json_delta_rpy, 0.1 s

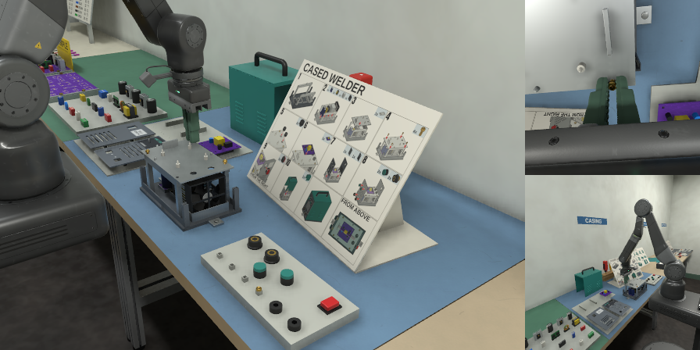R 420 20 916, 2 0 -100, -1 100 0, 8. Base. Camera -54 -946 1339, 51 74 -44, 82 -57 0

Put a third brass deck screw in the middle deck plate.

{"arm": {"position": {"x": 0.3, "y": 0.2, "z": 3.4}, "grip": 0.00}}
